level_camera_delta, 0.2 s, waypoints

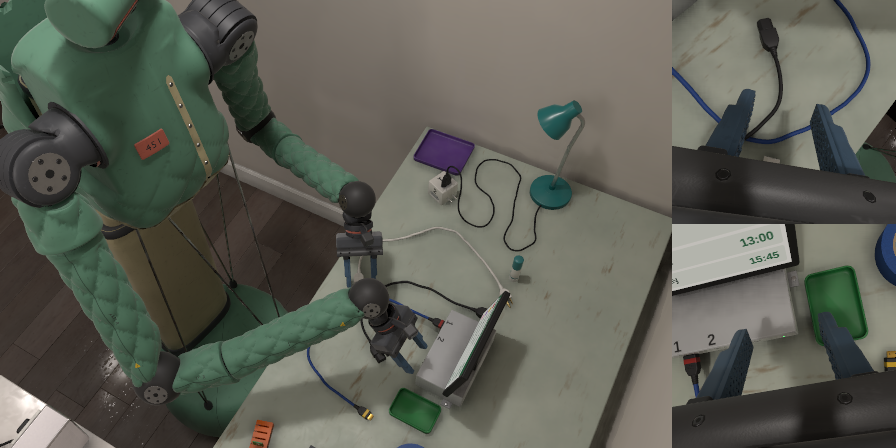R 96 1523 687, 48 83 -28, -50 0 -87, 58. L -22 1533 894, 1 77 -64, -100 0 -2, 50. Camera 1663, -5 82 57, 100 6 0

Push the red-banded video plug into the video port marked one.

done
